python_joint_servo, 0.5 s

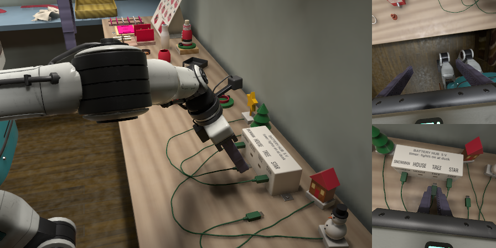R joints 98 16 -118 80 -109 55 -103, 636 -83 52, 49 -1 -87, -3 -100 0, 15. L joints 138 60 -99 128 -51 101 -110, 282 230 299, 0 0 -100, 0 -100 0, 128. Torso joints 233. Base. Camera 337 -700 568, 22 83 -51, 97 -26 0
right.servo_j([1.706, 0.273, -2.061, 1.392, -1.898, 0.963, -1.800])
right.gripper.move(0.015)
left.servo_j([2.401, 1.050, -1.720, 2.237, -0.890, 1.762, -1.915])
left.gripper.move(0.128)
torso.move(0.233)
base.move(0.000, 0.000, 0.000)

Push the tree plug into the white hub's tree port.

right.servo_j([1.680, 0.252, -2.058, 1.319, -1.887, 0.940, -1.852])
right.gripper.move(0.000)
